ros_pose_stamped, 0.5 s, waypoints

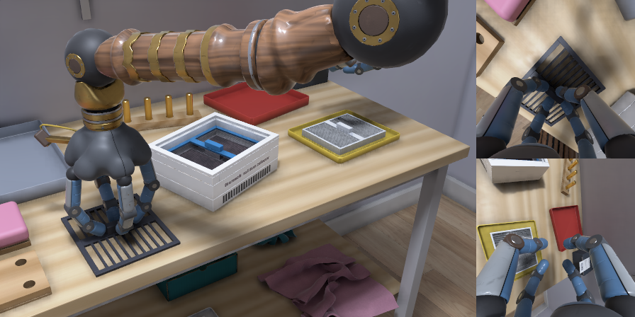R 551 -200 187, 66 6 -75, 34 -91 23, 50, tips 0 -35 179, 35 0 178, 0 35 179, -35 0 179. L 649 358 26, 0 0 -100, 95 -31 0, 12, tips 0 14 180, 32 -1 179, 0 -17 179, -29 0 179. Base. Camera 59 787 544, 53 -69 -49, -79 -62 0
right_pose: {position: {x: 0.5509, y: -0.1998, z: 0.1871}, orientation: {x: 0.912, y: 0.204, z: 0.353, w: 0.046}}
right_gripper: {position: 0.0502}
right_thumb: {thumb_x: 0.0000, thumb_y: -0.0351, thumb_z: 0.1787}
right_index: {index_x: 0.0347, index_y: 0.0000, index_z: 0.1784}
right_middle: {middle_x: 0.0000, middle_y: 0.0347, middle_z: 0.1790}
right_ring: {ring_x: -0.0346, ring_y: 0.0000, ring_z: 0.1790}
left_pose: {position: {x: 0.6494, y: 0.3579, z: 0.0256}, orientation: {x: -0.810, y: -0.586, z: 0.002, w: 0.001}}
left_gripper: {position: 0.0116}
left_thumb: {thumb_x: 0.0000, thumb_y: 0.0138, thumb_z: 0.1796}
left_index: {index_x: 0.0319, index_y: -0.0005, index_z: 0.1785}
left_middle: {middle_x: 0.0000, middle_y: -0.0174, middle_z: 0.1792}
left_ring: {ring_x: -0.0295, ring_y: -0.0005, ring_z: 0.1786}
base: {forward: 0.0000, left: 0.0000, turn_left: 0.000}

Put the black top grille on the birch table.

right_pose: {position: {x: 0.5509, y: -0.1999, z: 0.1872}, orientation: {x: 0.912, y: 0.204, z: 0.353, w: 0.046}}
right_gripper: {position: 0.0501}
right_thumb: {thumb_x: 0.0000, thumb_y: -0.0346, thumb_z: 0.1784}
right_middle: {middle_x: 0.0000, middle_y: 0.0347, middle_z: 0.1784}
right_ring: {ring_x: -0.0347, ring_y: 0.0000, ring_z: 0.1784}
left_pose: {position: {x: 0.6497, y: 0.3568, z: 0.0554}, orientation: {x: -0.823, y: -0.568, z: -0.013, w: -0.004}}
left_gripper: {position: 0.0506}
left_thumb: {thumb_x: 0.0000, thumb_y: 0.0375, thumb_z: 0.1787}
left_index: {index_x: 0.0497, index_y: -0.0005, index_z: 0.1787}
left_middle: {middle_x: 0.0000, middle_y: -0.0366, middle_z: 0.1792}
left_ring: {ring_x: -0.0473, ring_y: -0.0005, ring_z: 0.1788}
base: {forward: 0.0002, left: 0.0001, turn_left: 0.000}
